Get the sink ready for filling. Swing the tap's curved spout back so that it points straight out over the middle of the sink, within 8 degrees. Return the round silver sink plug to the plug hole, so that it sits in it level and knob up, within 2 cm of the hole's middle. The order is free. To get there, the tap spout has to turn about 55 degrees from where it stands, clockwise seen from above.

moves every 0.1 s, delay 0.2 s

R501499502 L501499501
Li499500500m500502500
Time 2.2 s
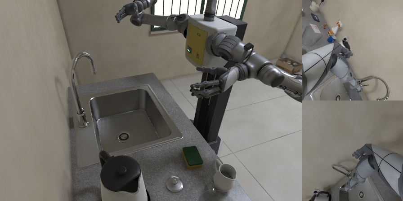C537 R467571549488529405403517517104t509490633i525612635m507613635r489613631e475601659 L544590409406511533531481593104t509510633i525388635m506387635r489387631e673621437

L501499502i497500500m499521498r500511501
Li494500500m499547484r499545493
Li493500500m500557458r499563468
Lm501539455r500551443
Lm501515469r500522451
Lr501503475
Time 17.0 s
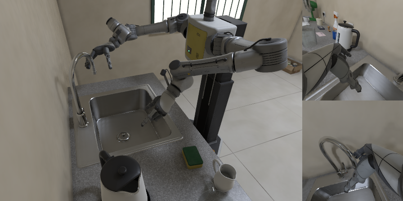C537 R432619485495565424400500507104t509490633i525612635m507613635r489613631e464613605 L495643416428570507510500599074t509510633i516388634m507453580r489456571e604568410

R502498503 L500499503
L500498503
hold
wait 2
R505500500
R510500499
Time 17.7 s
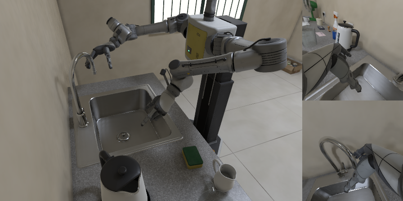C537 R433618485495565424400500507104t509490633i525612635m507613635r489613631e464613605 L495643416428570507510500599074t509510633i516388634m507453580r489456571e604568410

R515500499
R519499498
R524499494500501500500
R529499491500502500500e503503480
R535499486500503500500
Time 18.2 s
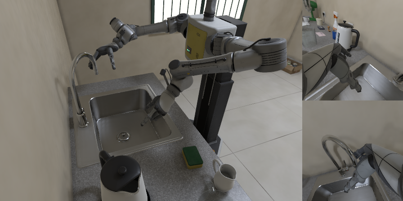C537 R439619484494565424400500507104t509490633i525613635m507613635r489613631e464613603 L495643416428570507510500599074t509510633i516388634m507453580r489456571e604568410

R537499481500504500500
R536499476500505500500i500498501
R534499473500505499500e508488459
R530499473501504500500e507475463
R526498474501503500500e508470466
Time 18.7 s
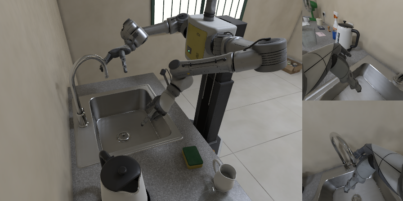C537 R457619473489564424401500514104t509490633i525612635m507613635r489613631e467611586 L495643416429570507510500600074t509510633i516388634m507453580r489456571e604568410

R520498478500502500500e507478474
R514499483e508484478
R509498488i500501500e505487486
R507498492500500500500e503488490
hold
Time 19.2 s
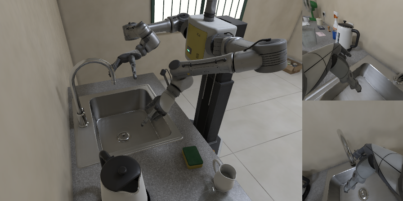C537 R468619460486565425402500519104t509490633i525611635m507613635r489613631e470599572 L495643416428570507510500600074t509510633i516388634m507453580r489456571e604568410

hold
hold
hold
R503499507
R507499513
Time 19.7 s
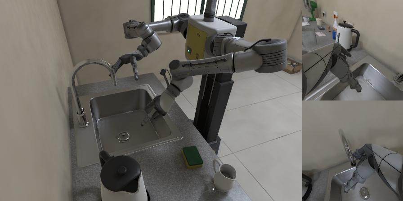C537 R469619459486565425402500519104t509490633i525613635m507613635r489613631e471597571 L495643416428570507510500600074t509510633i516388634m507453580r489456571e604568410

R510498521
R513497529
R517495537e492485521
R520493543e492480524
R520492545e493478525
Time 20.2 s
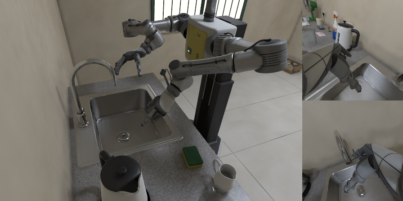C537 R475618471485564425402500519104t509490633i525612635m507613635r489613631e467595579 L495643416428570507510500599074t509510633i516388634m507453580r489456571e604568410

R519493542e495477523
R516493536e496482520
R513495529e498484516
R509495521e500482511
R507497514e500486508
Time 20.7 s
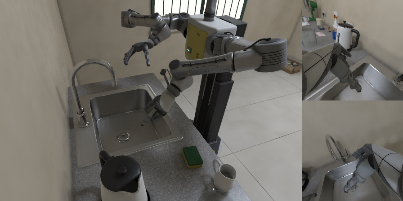C537 R484614491485564425402500519104t509490633i525612635m507613635r489613631e465584591 L495643416428570507510500599074t509510633i516388634m507453580r489456571e604568410

R504498508e500491505
hold
hold
hold
hold
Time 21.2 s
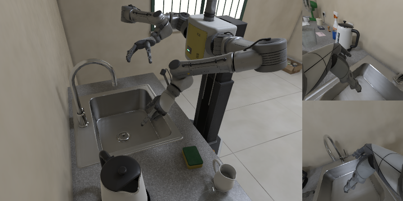C537 R485614495485565425402500519104t509490633i525612635m507613635r489613631e465579593 L495643416428569507510500599074t509510633i516388634m507453580r489456571e604568410

hold
hold
hold
hold
hold
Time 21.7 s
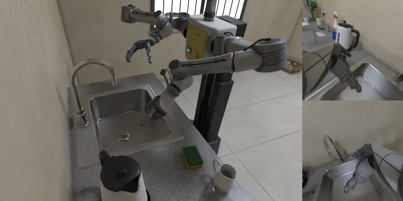C537 R485614495485565425402500519104t509490633i525612635m507613635r489613631e465579593 L495643416428570507510500599074t509510633i516388634m507453580r489456571e604568410

hold
hold
hold
hold
hold
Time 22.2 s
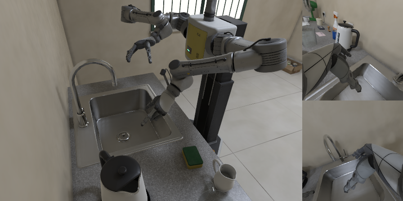C537 R485614495485565425402500519104t509490633i525612635m507613635r489613631e465579593 L495643416428570507510500599074t509510633i516388634m507453580r489456571e604568410

done
